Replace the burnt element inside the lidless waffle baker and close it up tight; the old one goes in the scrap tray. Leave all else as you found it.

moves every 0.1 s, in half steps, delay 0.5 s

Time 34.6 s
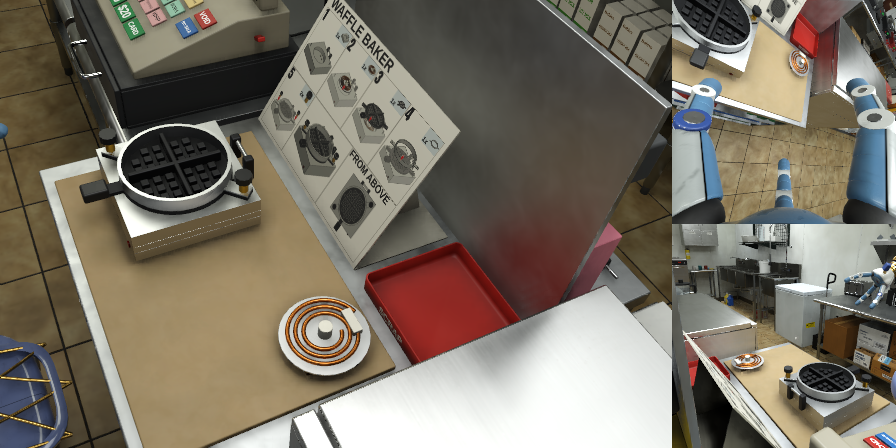C548 R402654405578563503525474407142t500418647i571541647m429541647e304620467

hold
B500498500
B502492500
B503483500
B504474500
B506466500
B508460500
B509453500
B509448500
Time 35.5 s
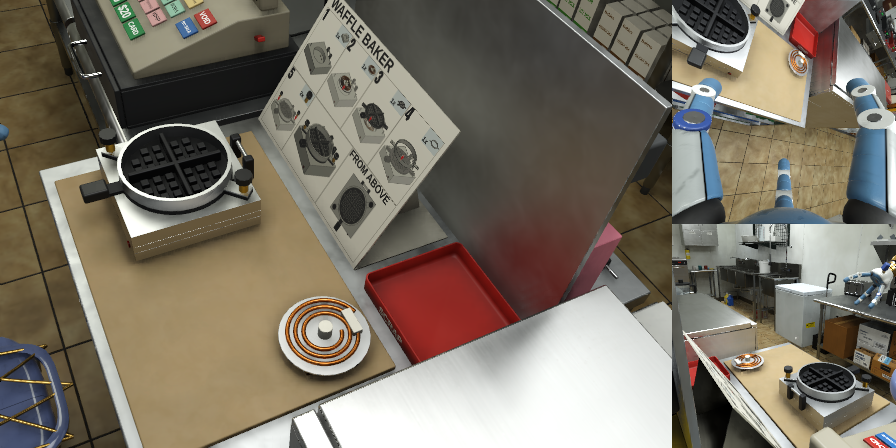C548 R403654403578563503524474407142t500418647i571541647m429541647e305620466

B510443500
B511440500
B512437500
B511436500
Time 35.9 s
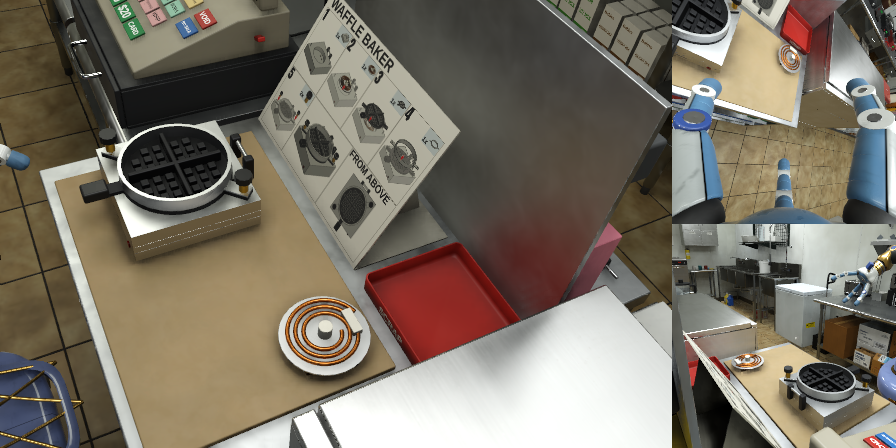C548 R413654390578563503524474407142t500418647i571541647m429541647e313620454

B511437500
B511438500
B511441500
B510444500
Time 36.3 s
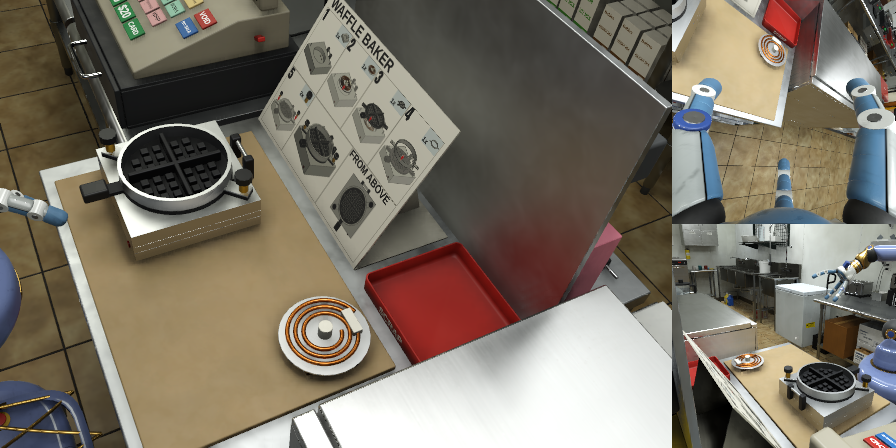C548 R429654370578563503525474407142t500418647i571541647m429541647e328620435

B509449500
B508455500
B507461500
B506469500
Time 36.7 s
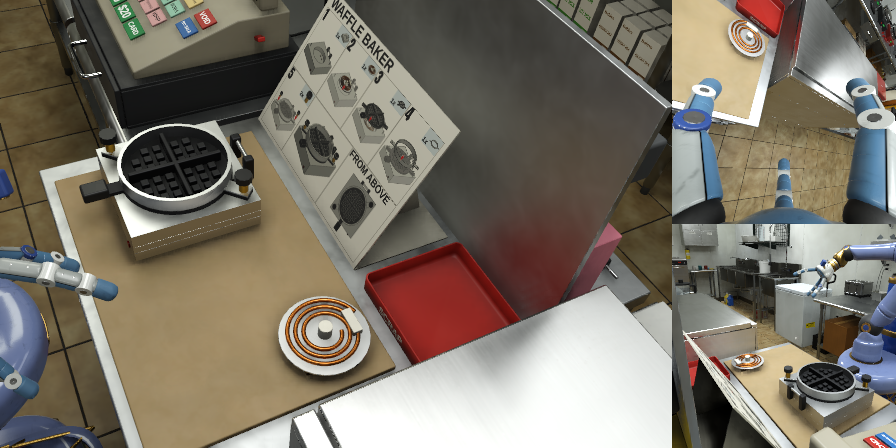C548 R446654348578563503525474407142t500418647i571541647m429541647e345620413

B504477500
B503486500
hold
hold
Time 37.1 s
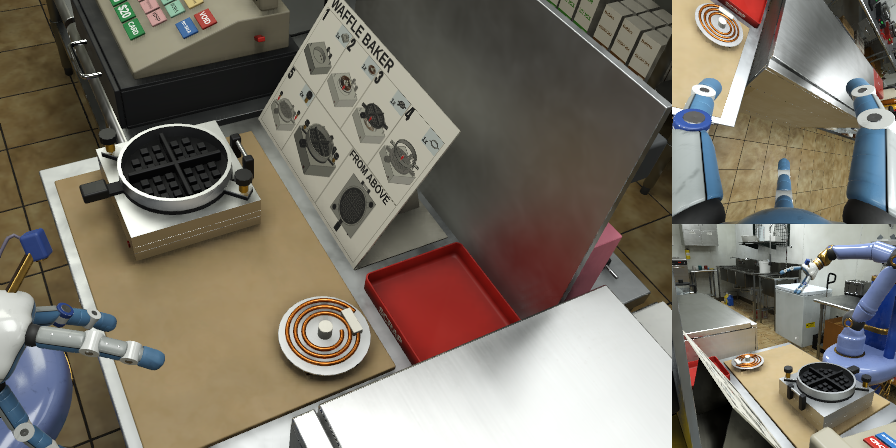C548 R459654331578563503525474407142t500418647i571541647m429541647e359620395

hold
hold
hold
hold
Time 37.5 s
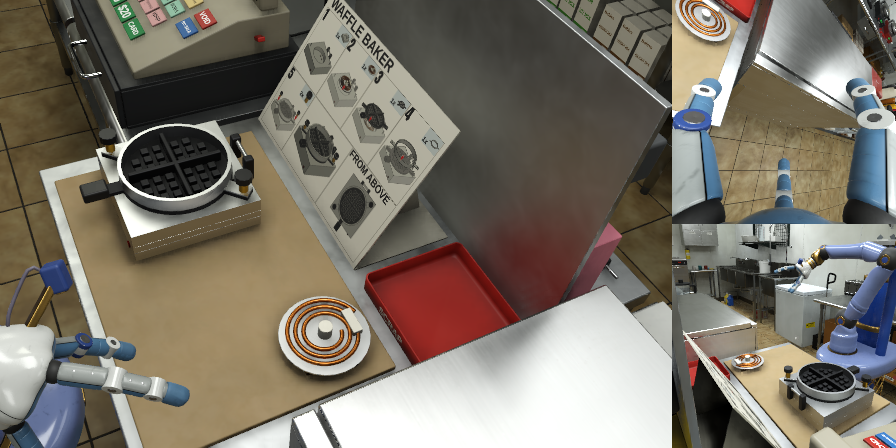C548 R465654324578563503525474407142t500418647i571541647m429541647e366620387

hold
hold
R505498504503500500500t500505500i495497500m505497500
R507498507505498504500t500511500i491495500m509495500
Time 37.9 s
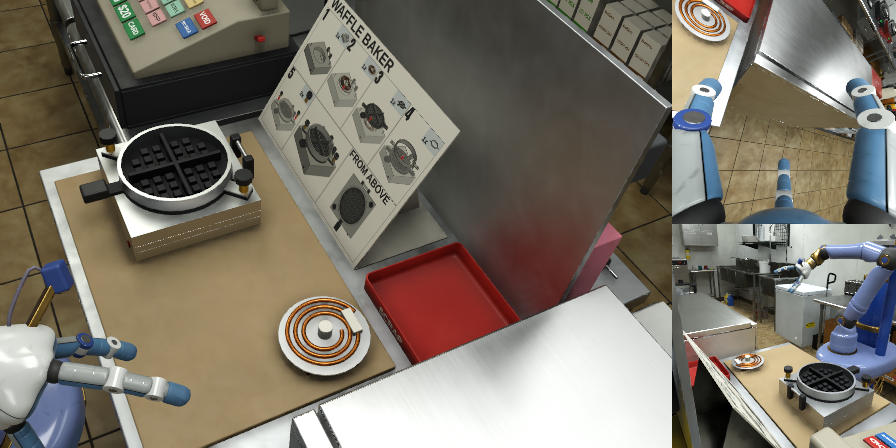C548 R465654324578563503525474407142t500418647i571541647m429541647e366620386

R506500505t500512500i490494500m510494500
Rt500510499i491495499m509495499
R501500502502500499500t500507500i491495500m509495500
Rt500505500i490495500m510495500
Rt500505500i490494500m510494500
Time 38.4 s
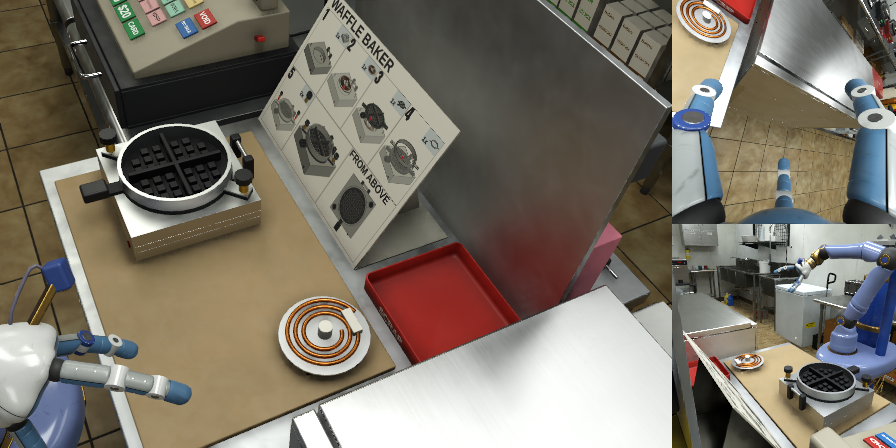C548 R465654325578563504525476406141t500421647i568539647m432539647e366620386

Rt500506500i490494500m510494500
Rt500507500i490494500m510494500
Rt500508500i490494500m510494500
R503498500t500508500i490494500m510494500
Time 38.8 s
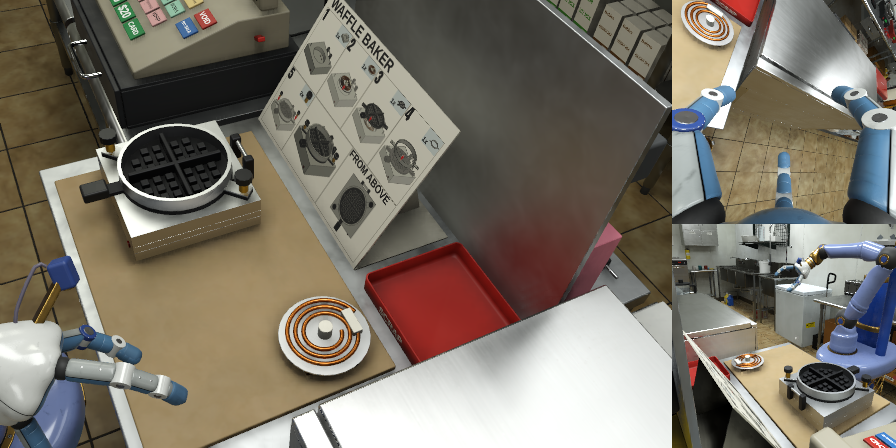C548 R466654326577564505526477406115t500434647i556532647m444532647e367620385

R507490503506500501500t500509500i491495500m509495500
R516482506512500504500t500509500i496497500m504497500e505488477
R527474510519500506500t500509500i497498500m503498500e508482460
R536468516523498508500t500507500e513480449
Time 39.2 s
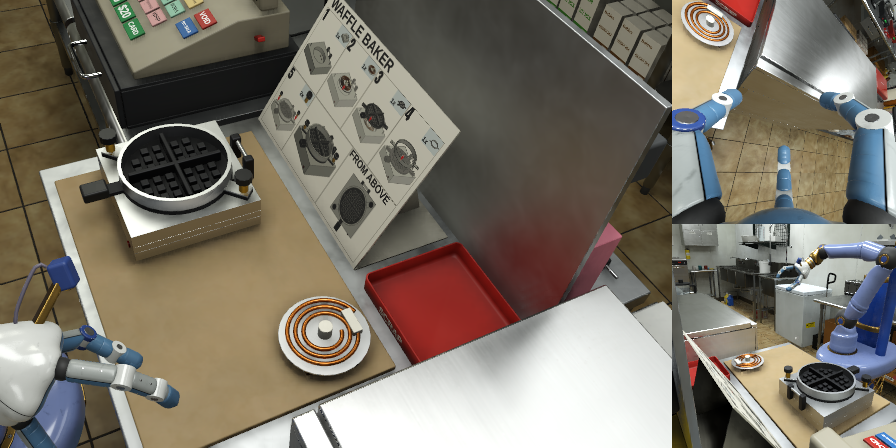C548 R466654326577563506526477406091t500441647i544526647m456526647e367620385

R544476528525496514500t500508499i486492497m514492497e519478440
R550494543527496520500t500501500i499500500m501500500e522478435
R555506557527494525500t500503499i497499499m503499499e532480431
R558512572526494530500t500502500i506504501m494504501e543482430
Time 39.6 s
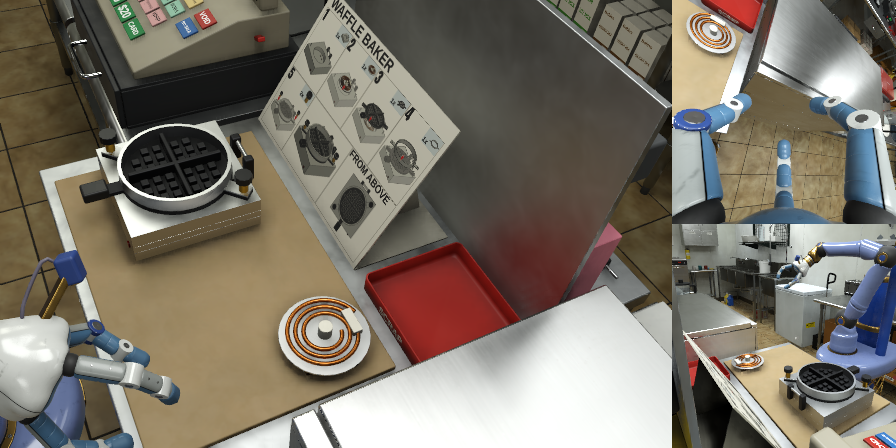C548 R468651327576564509526484405071t500452647i536520647m464520647e367618383

R562516584524494537500e559484434
R563522600521496539500e573488441
R563528612515500541500e584494455
R556534627508502543500
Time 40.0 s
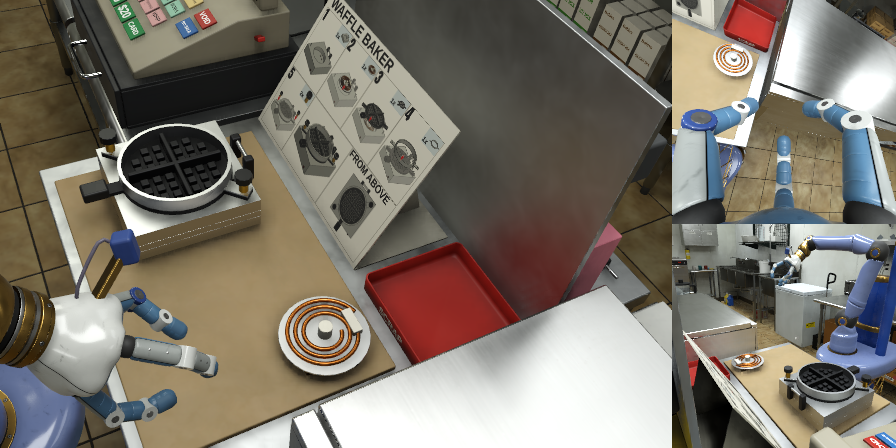C548 R478648335566571524529506404057t500459646i529517646m471517646e371614371

R550540639504504544500
R539546651497506541500e602514513
R526550661489508537500e597520537
R511554671484510533500e588526558
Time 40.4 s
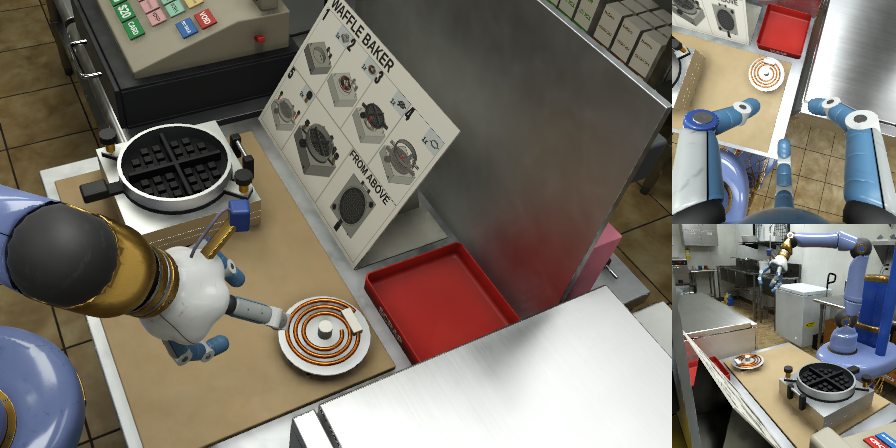C548 R490652355543581539527529408062t500461646i534520647m466520647e384610356

R496556670481512526500e574530570
R480556666479512519500e558536582
R466554659479514515500
R456554649479514508500
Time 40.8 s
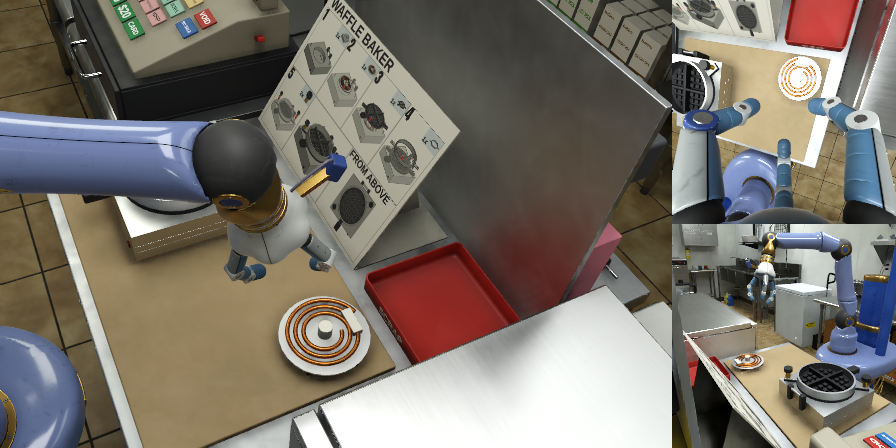C548 R499662385516591537512536407062t500461646i534520647m466520647e406612354

R448550635481512504500
R444546618481510501500
R446540600484510499500
R450534582488508496500
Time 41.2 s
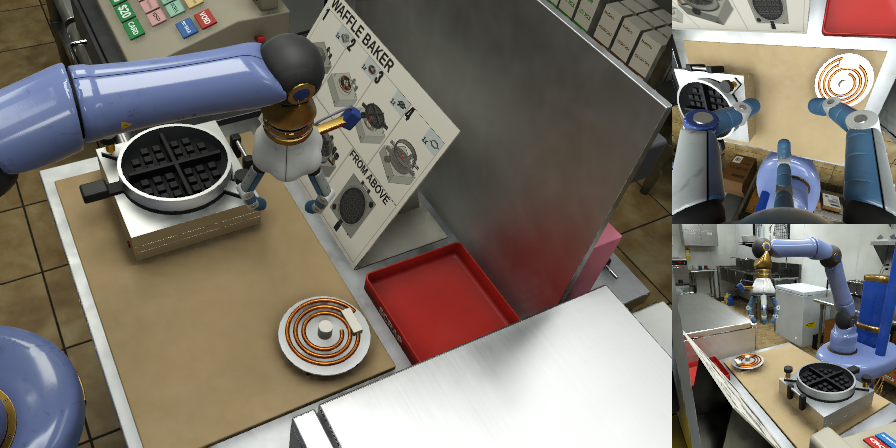C548 R497674422500598522498522402062t500461646i534520647m466520647e424619369

R458526562492506496500
R468518542496504498500
R482508523497502500500
hold
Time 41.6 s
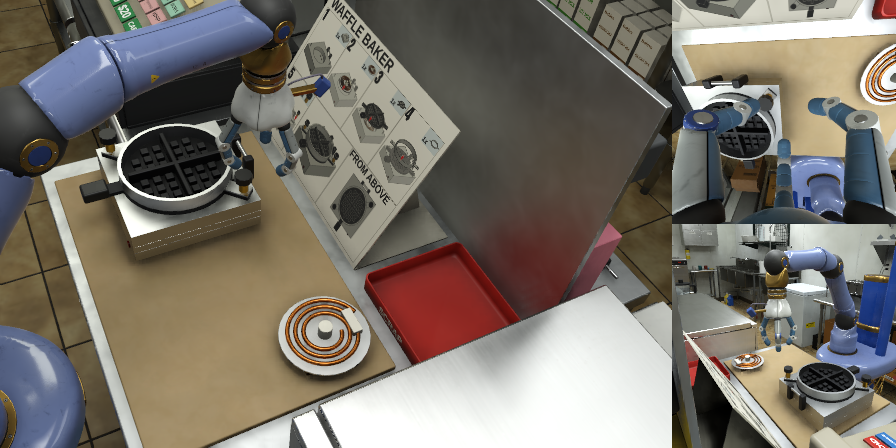C548 R486685449498600506489506401062t500461646i534520647m466520647e428628388

R500500500
hold
hold
R504506485
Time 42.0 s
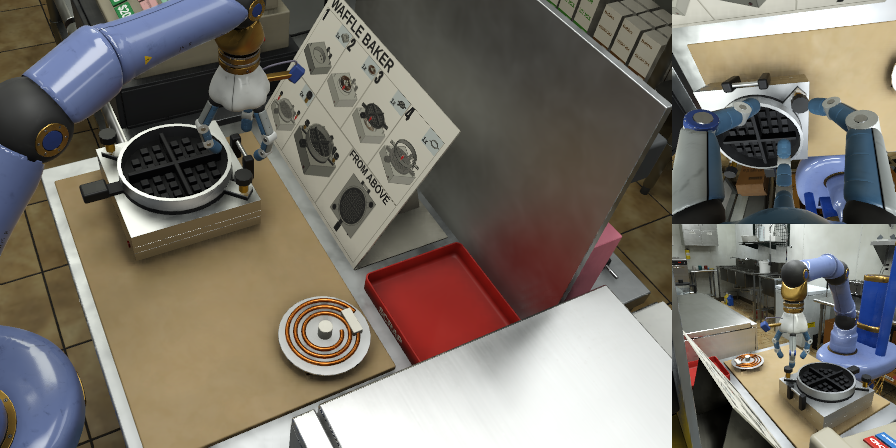C548 R478690461500600500485500401062t500461646i534520647m466520647e426633398

R508510470
R512512465
R510510469
R506506481
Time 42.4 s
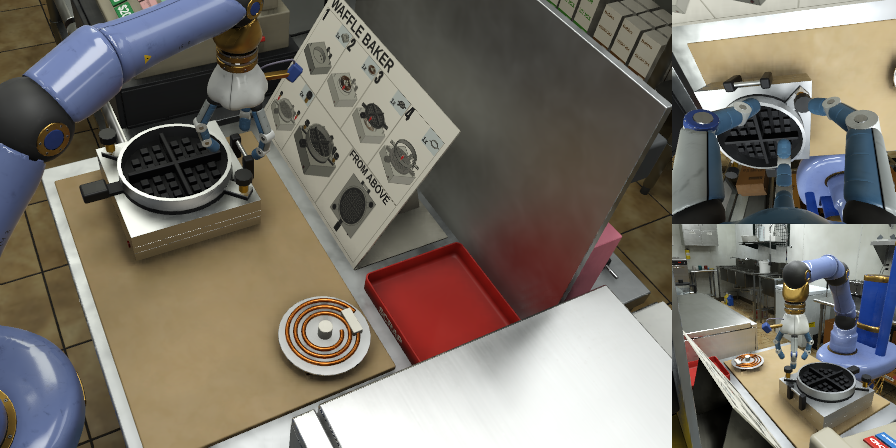C548 R478691462500600500484500401062t500461646i534520647m466520647e426633399

hold
R500500500
hold
R500502500t500502500i498498500m502498500
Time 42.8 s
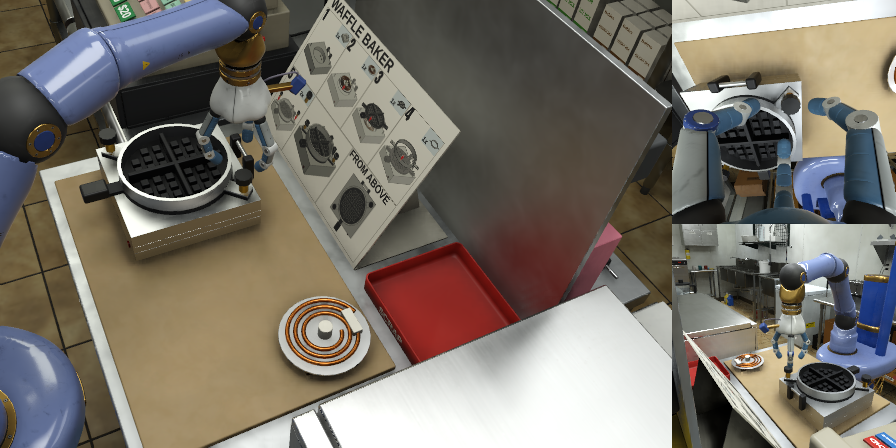C548 R479693456500600500484500401062t500461646i534520647m466520647e425631396

R500516500t500508500i493496500m507496500
R500532500t500503500i495497499m505497499
R500536500t500516496i479488493m521488493
R500532500t500502500i498499500m502499500
R499524498t500503501i499499501m501499501
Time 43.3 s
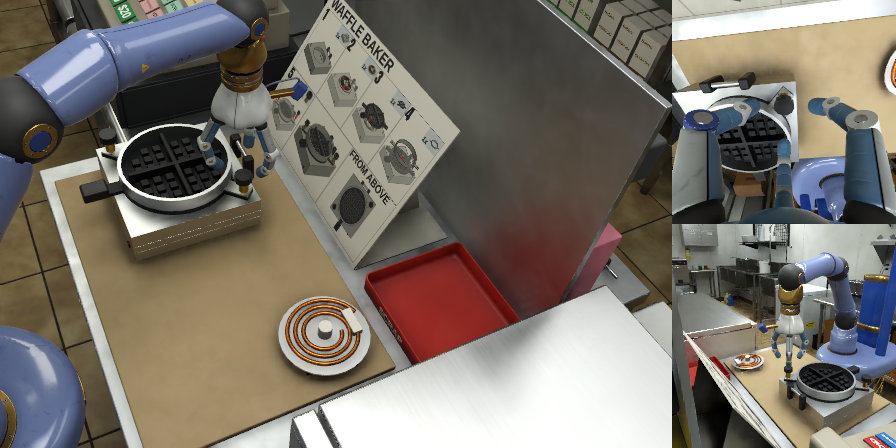C548 R480693455500600500484500401062t500461646i534520647m466520647e425630395

R499516498t500505499i494496499m506496499
Rt500520492i475486487m525486487
Rt500503499i496498499m504498499
Rt500493503i507505503m492505503
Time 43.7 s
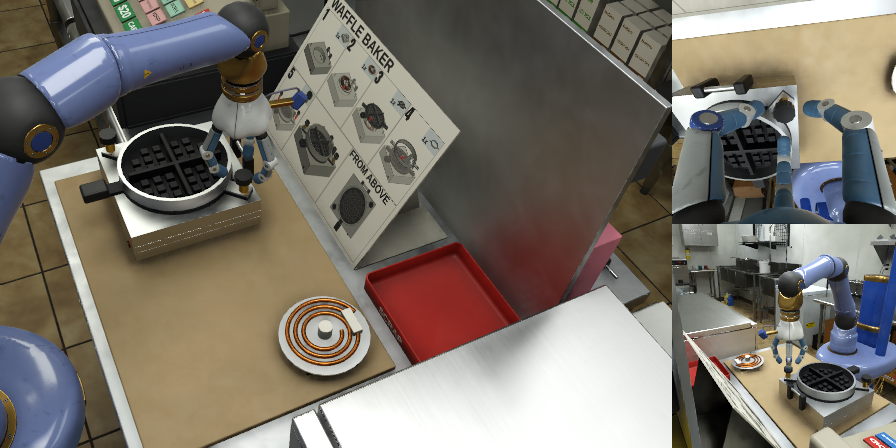C548 R480699455500600500484500401046t500468646i526515645m474515645e425630395

Rt500491504i509506504m490506504
Ri509505503m491505503
Rt500498501i503501501m497502501
Rt500507500i495496500m506497500
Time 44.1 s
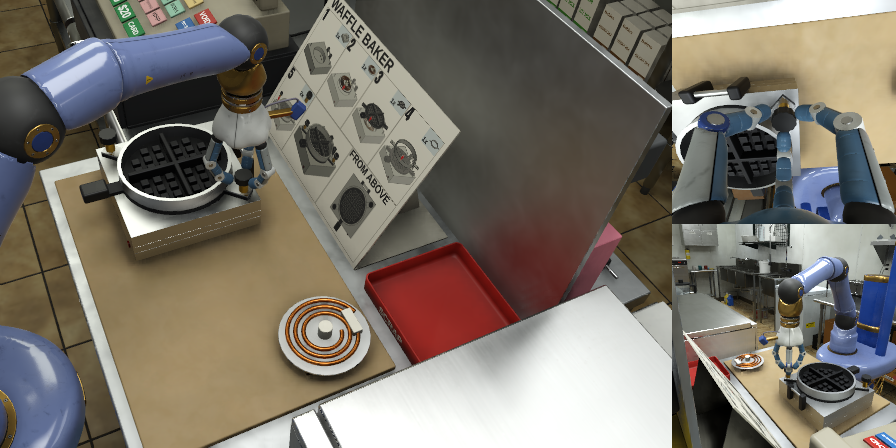C548 R480703454500600500484500401026t500478644i518510644m483509643e425630395

Rt500512499i489494499m511494499
Rt500507498i492495497m507496497
R501498502500498500500t500518492i477487488m522487488
Rt500501500i499499500m500500501
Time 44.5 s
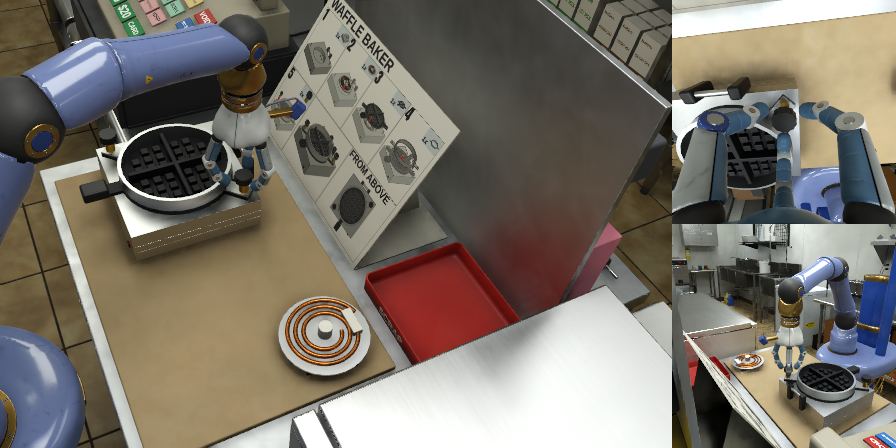C548 R480703455500600500484500401043t500471647i525515647m475514647e425630395

R500498500502498499500t500514494i482490491m516491492
R500498500502496499500t500526486i468481477m531482478
R500498500500490500500t500527484i467480475m532481476
R500498500500476500500t500525486i469481477m530482478
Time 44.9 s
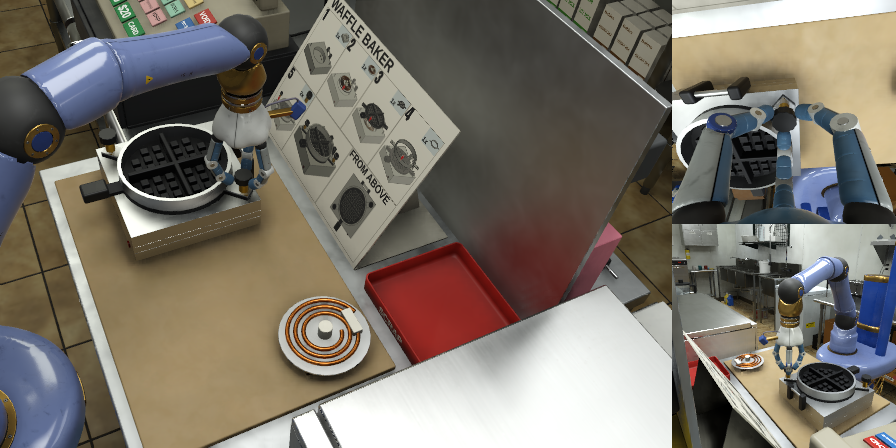C548 R480703455500600500484500401028t500478647i519511647m482511646e425630395

R500498500500454500500t500524486i471481478m529483479
R500498500500430500500t500523487i472481479m529484480
R500498500500408500500t500524486i471480477m530483478
R500498500500394500500t500527484i468478474m533481475
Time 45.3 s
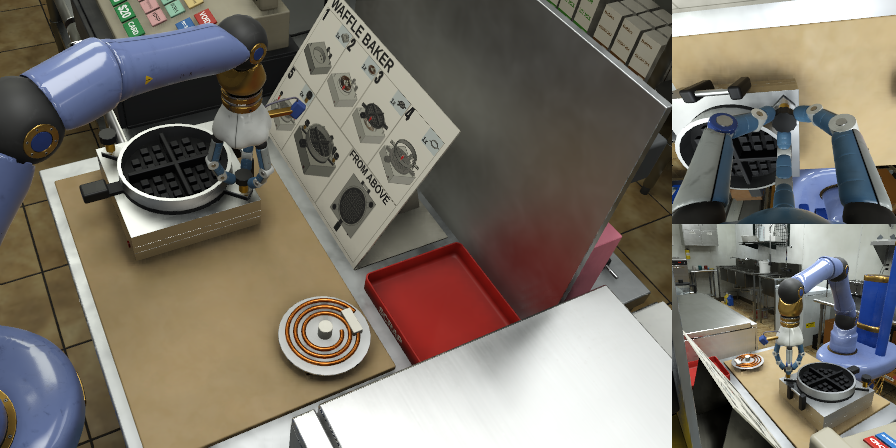C548 R480703455500600500487500401024t500481646i517511646m483510646e425630395

R500498500501390502500t500530481i465477469m536479470
R500498500501390502500t500531480i464476467m537479468
R500498500500390500500i464476468
R500496500500390500500m537479469e520502486
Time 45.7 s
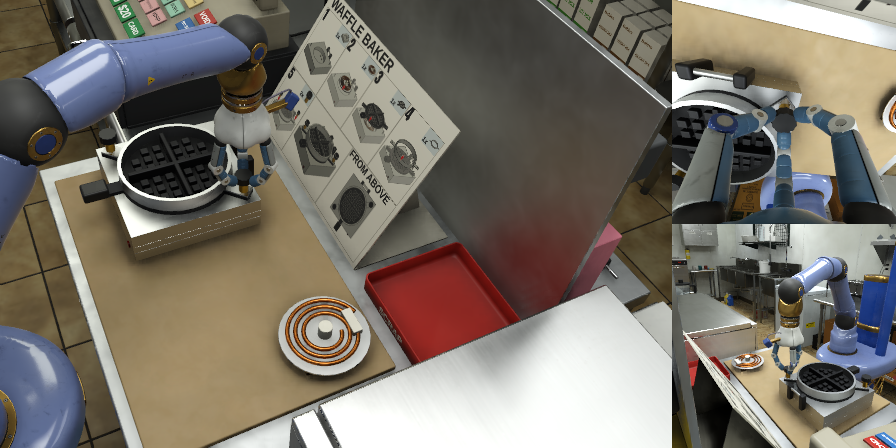C548 R480703455500600500520500402023t500481646i517511646m483510645e427630394

R500496500500392500500
R500496500501390502500
R500498500501390502500
R500498500500390500500
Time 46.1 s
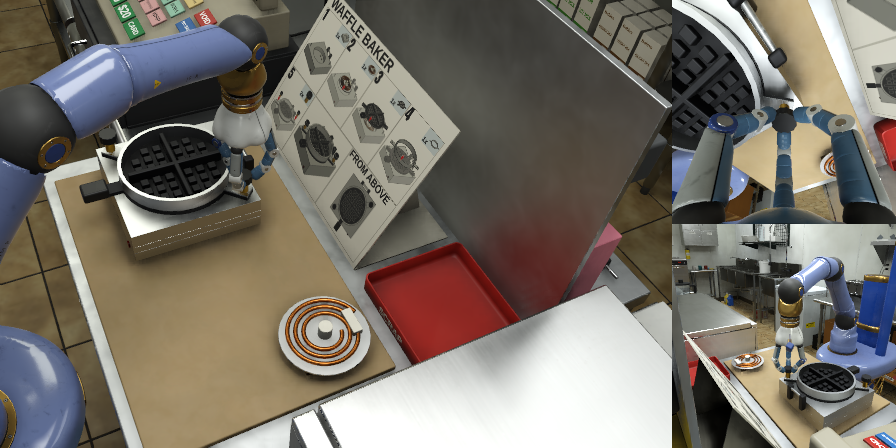C548 R480703454500600500585500447023t500481646i516511646m483510645e429630392

R498496501500390500500
R500496503498390501500
R498496501498390501500
R498496501501390502500
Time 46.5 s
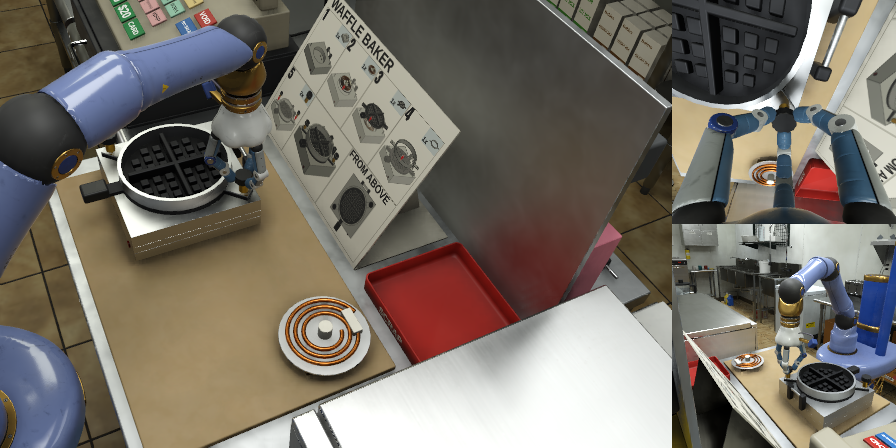C548 R480703454500600500597500526023t500481646i516511646m484510645e433631389

R500496500501390502500e521510485
R498496501500390500500
R498496501500390500500
R498496501500390500500
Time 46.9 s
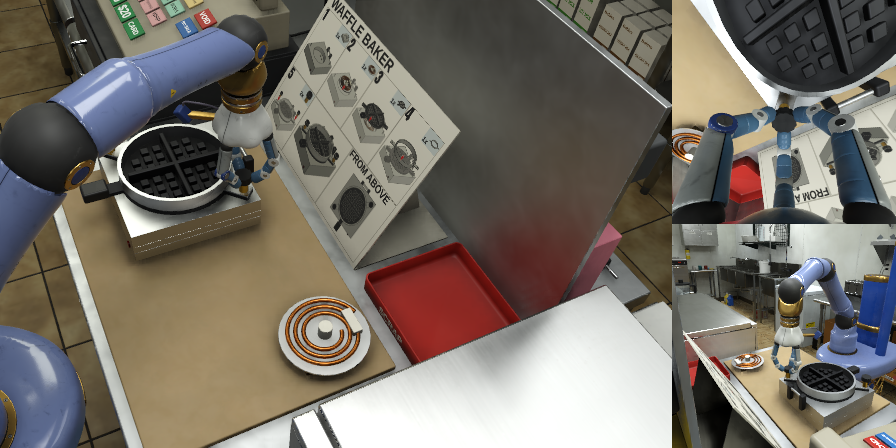C548 R480703454500600500546500589023t500481646i516511646m484510645e436632387

R498496501500392500500
R498496501500390500500
R500496500500390500500
R500496500500390500500i464476469m535479470e524516488
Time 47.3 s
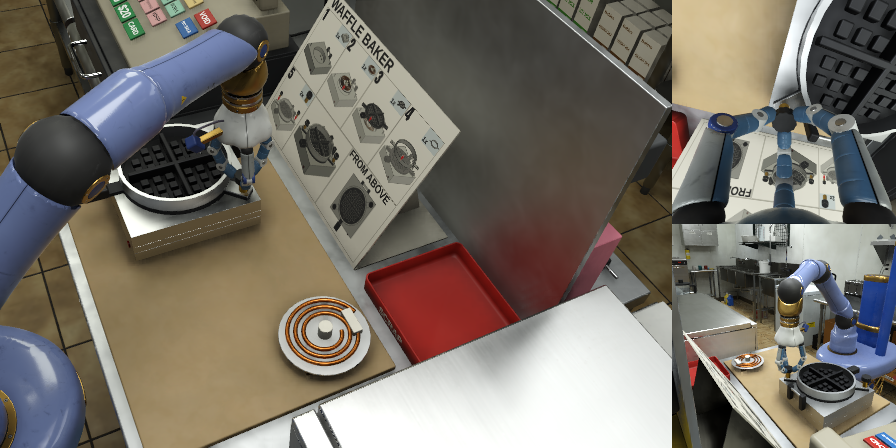C548 R480703454500600500466500594023t500481646i517510646m484510645e440633384

R500496500500390500500
R500496500501416502500
R500496500500460500500
hold
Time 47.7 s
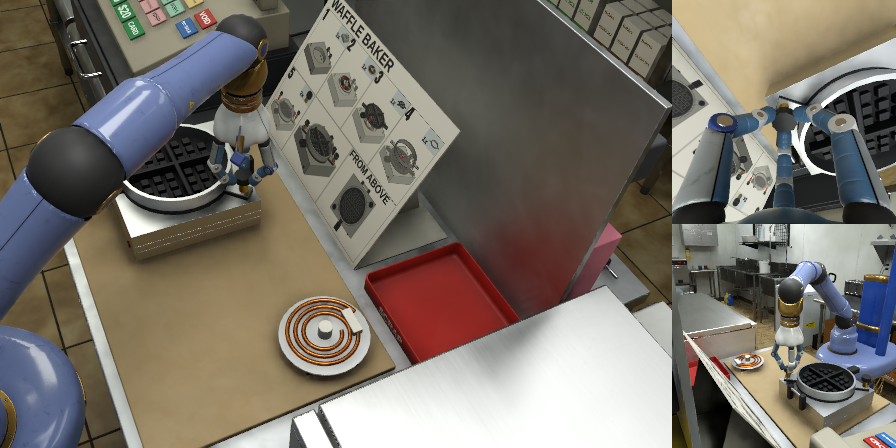C548 R480703455500600500408500539022t500481646i517510646m484510645e443635382

R500496500500498500500t500530481i465476469
hold
hold
R500496500500504500500t500516492i480486488m520487488
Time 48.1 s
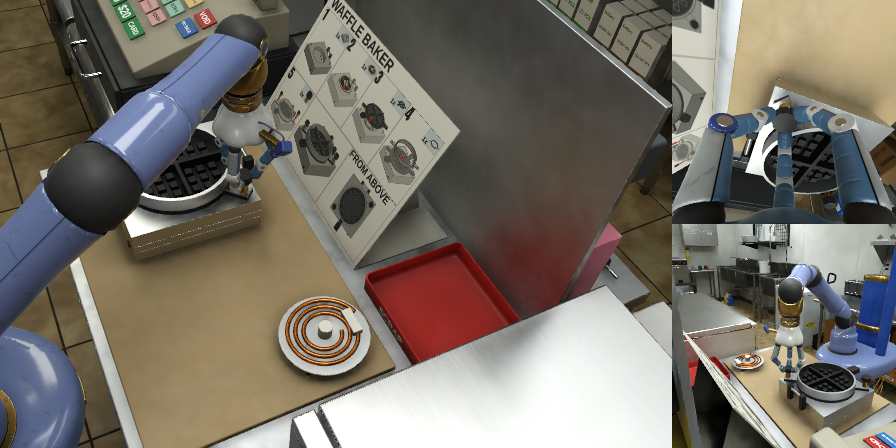C548 R480703455500600500406500466023t500481646i517510646m484510645e448639380

R500498500500506500500t500501500i499500500m501500500
R500498500500508500500t500499500i500501500m499500500
R500498500500518500500t500499500i501501500m499500500
R499500498500554500500t500498499m499500499
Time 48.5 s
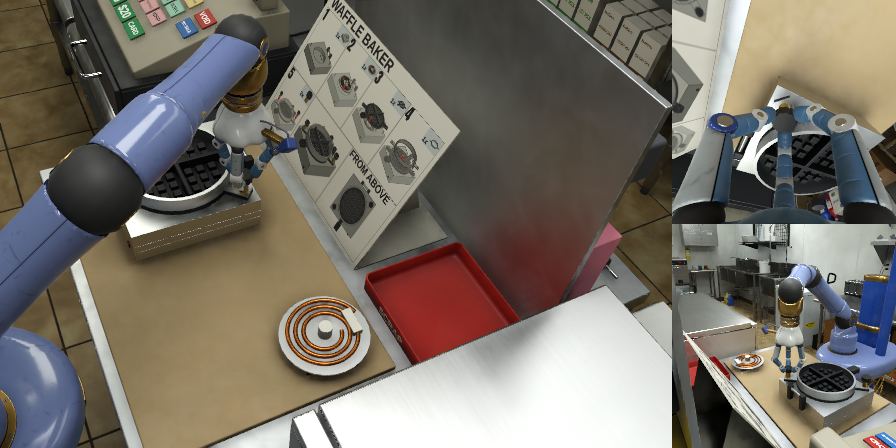C548 R480703455500600500408500460023t500481646i517510646m484510645e448639380

R499500498500594500500t500498499i501501499m498500499
R500500500500612500500t500495500i504502500m495502500
R500500500500614500500t500495501m494502501
R500500500500616500500t500497501m496502501
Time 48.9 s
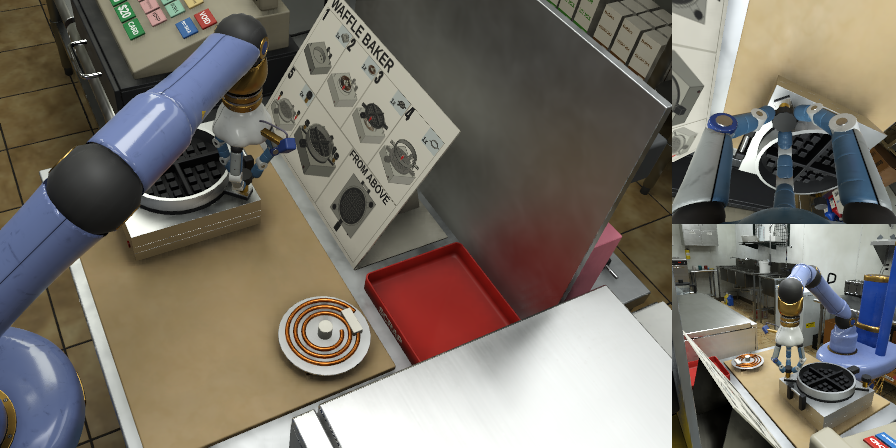C548 R480702455500600500407500463026t500479646i519511647m483512646e448639380

R500498500500616500500
R500498500500614500500e487492509
R500500500500616500500
R499500498500616500500
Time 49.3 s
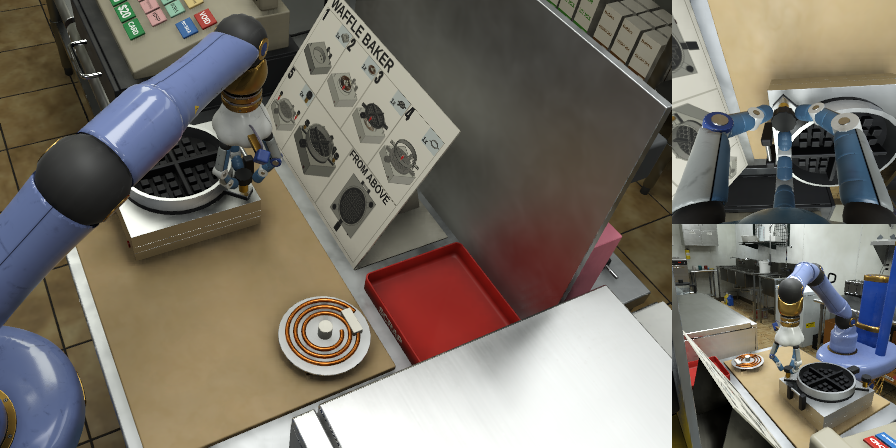C548 R480702455500600500402500522031t500476646i520512646m481512645e444636381

R499500498500616500500
R500498500500616500500
R500500500500614500500
R500500500500614500500
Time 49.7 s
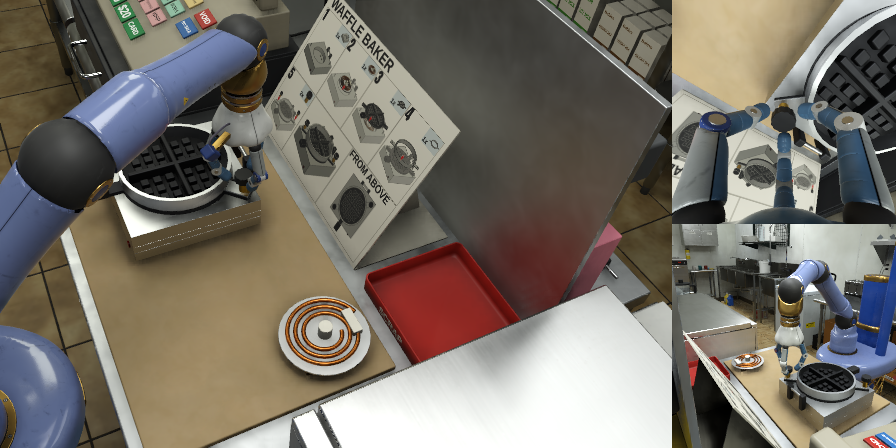C548 R480702455500600500454500589038t500473647i523513647m477514646e440634384

R500498500500616500500
R500498500500616500500
R500500500500614500500
R502500499500614500500
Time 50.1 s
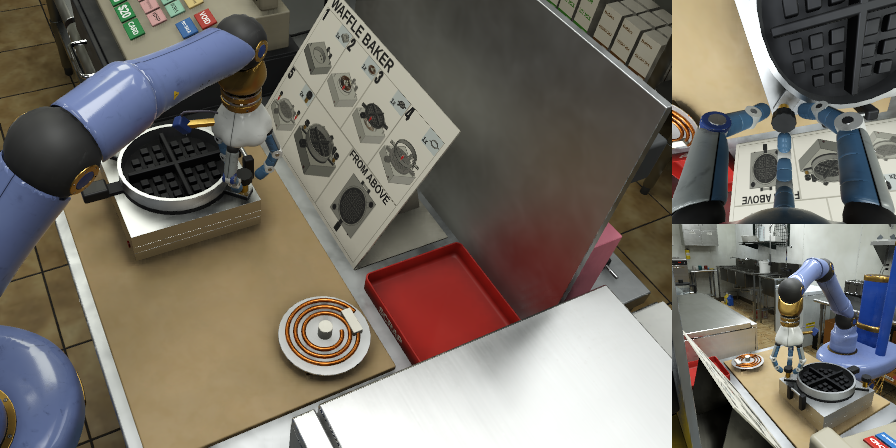C548 R480702455500600500538500592038t500473647i523513647m477514646e436632386

R502498499499616498500e489498508
R500498500499616498500
R500500500500616500500
R499500498500616500500
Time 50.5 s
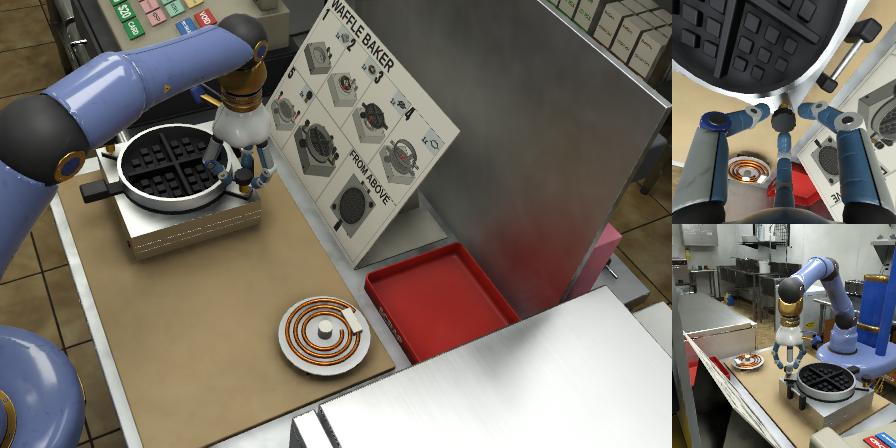C548 R480702455500600500595500531038t500473647i523513647m477514646e432631389

R499498498500616500500
R500498500499616498500
R500500500499606498500
R500500500500566500500
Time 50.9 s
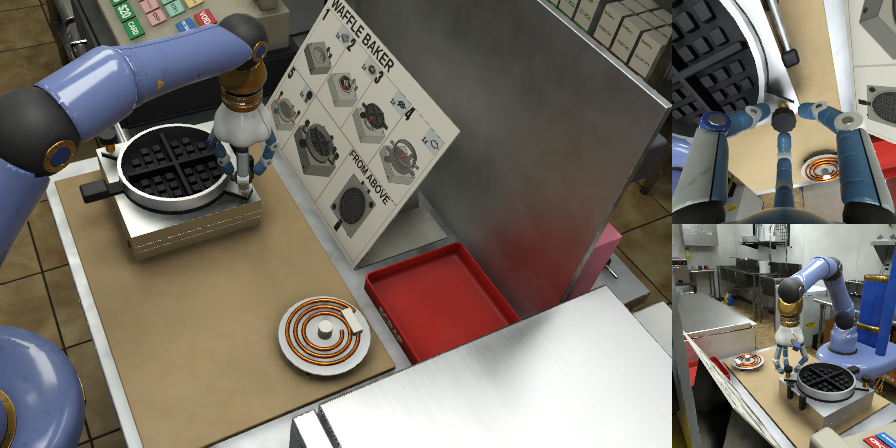C548 R480702455500600500585500447038t500473647i523513647m477514646e430630391

R500498500500524500500
hold
hold
Rt500503500i497499500m501499500
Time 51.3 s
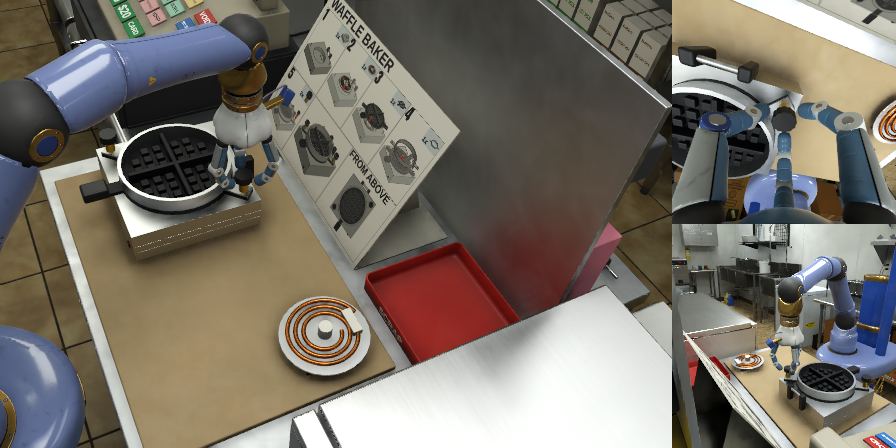C548 R480702454500600500514500401038t500473647i523513647m477514646e426630394

Rt500505500i495497500m503497500
R500500500500498500500t500505500
Rt500505500i495497500m504498500
R500500500500498500500t500505500i496498500m504498500
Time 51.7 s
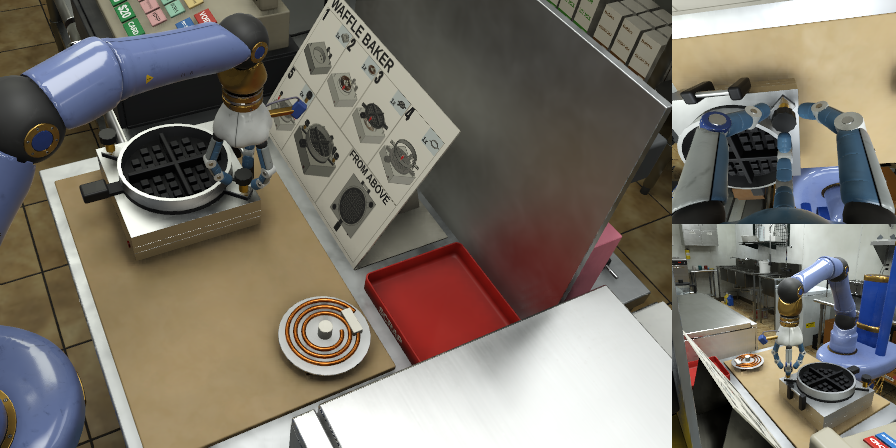C548 R480702455500600500484500401038t500473647i523513647m477514646e425630395

R500500500500496500500t500501500i499500500
R500500500500492500500t500501499i498499499m501500500
R499500498500482500500t500515493i481489489m517490491
R499500498500446500500t500524487i470482480m527484482
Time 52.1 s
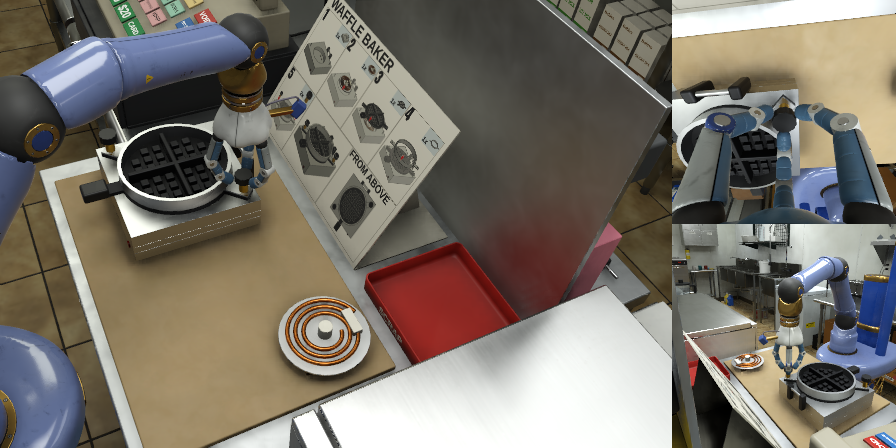C548 R480702455500600500485500401030t500478647i519511647m479512646e425630395

R500498500500406500500i472483481
R500498500501388502500t500523487i473482481m527486482
R499498498501386502500t500525486i471480478m530485479
R499498498500386500500t500527484i468478475m533484476
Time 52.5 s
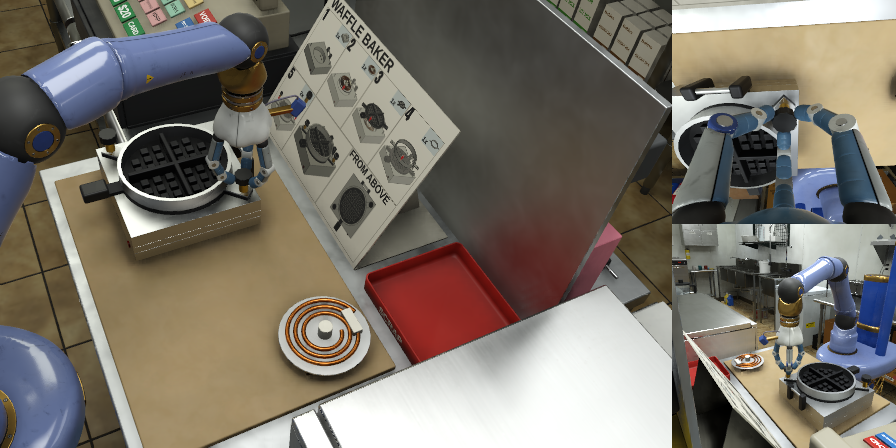C548 R480702455500600500490500400027t500479647i518511647m481511647e426630395

R500498500500384500500t500529483i467477473m535484475e519502482
R500498500501384502500
R500498500501384502500t500528483m534484474
R500498500500384500500
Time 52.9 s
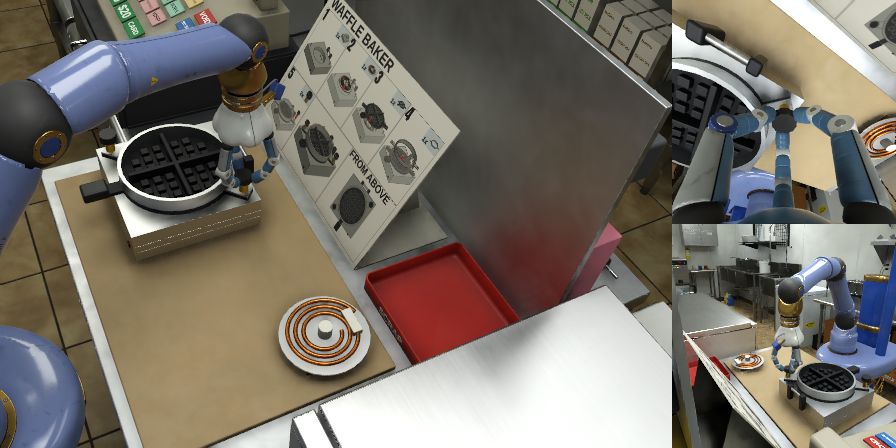C548 R480703455500600500555500417023t500481646i516511646m482508646e428630394

R500498500500384500500
R500498500500384503500
R501498502500386503500
R501498502500386500500
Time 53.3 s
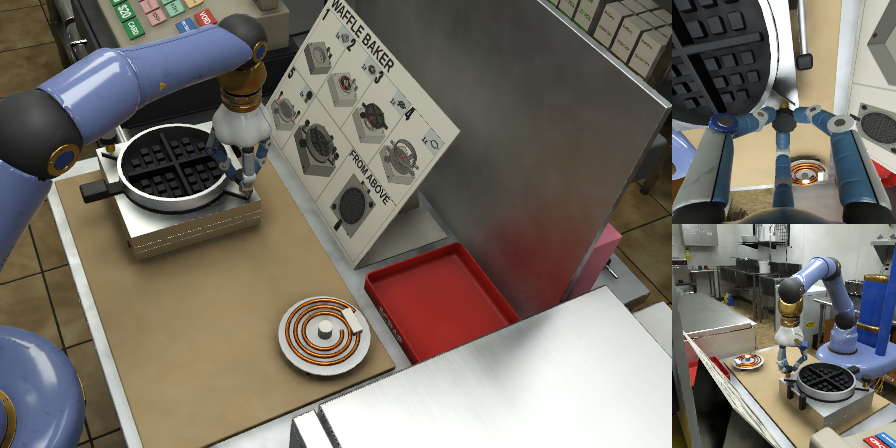C548 R480703455500600500599500488023t500481646i516511646m482509646e431630390

R500498500502384499500i468477473m535485475
R501498502500384500500
R500498503498386501500
R498498501500384500500e524512488
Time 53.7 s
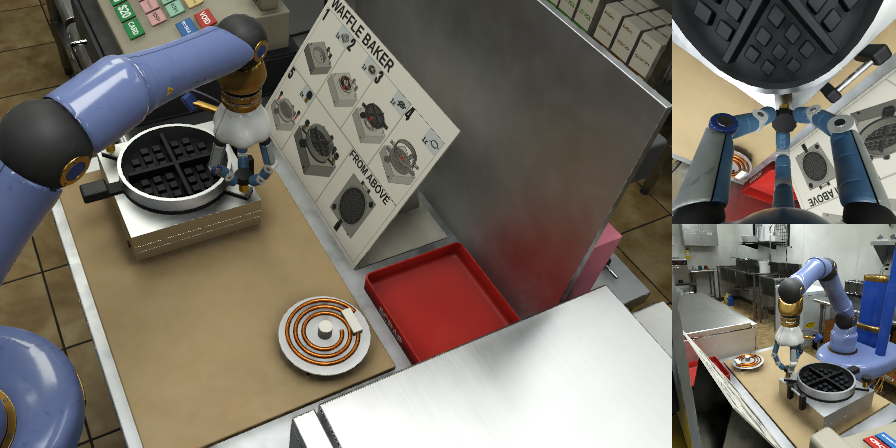C548 R480703454500600500573500568023t500481646i516511646m482509645e434631388

R498498501501384502500
R498498501501384502500
R498498501500384500500
R498498501500384500500
